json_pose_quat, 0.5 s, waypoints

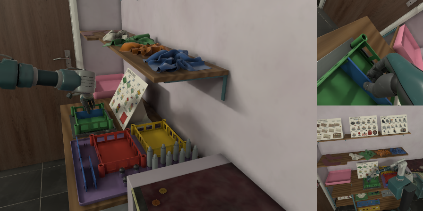R 574 155 61, 17 -3 -99, 21 98 1, 0, tips 15 40 125, 21 55 126, 4 53 125, -12 51 122, -28 51 109. Base. Camera -66 -1144 679, 64 67 -38, 73 -69 1
{"arm": {"position": [0.574, 0.155, 0.061], "rotation": [0.084, 0.108, 0.991, -0.004], "gripper": 0.000, "thumb": [0.015, 0.040, 0.125], "index": [0.021, 0.055, 0.126], "middle": [0.004, 0.053, 0.125], "ring": [-0.012, 0.051, 0.122], "little": [-0.028, 0.051, 0.109]}, "base": [0.000, 0.000, 0.000]}

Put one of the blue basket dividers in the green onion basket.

{"arm": {"position": [0.574, 0.154, 0.064], "rotation": [0.084, 0.108, 0.991, -0.005], "gripper": 0.006, "thumb": [0.016, 0.037, 0.125], "index": [0.021, 0.058, 0.126], "middle": [0.004, 0.057, 0.125], "ring": [-0.013, 0.054, 0.122], "little": [-0.028, 0.054, 0.109]}}
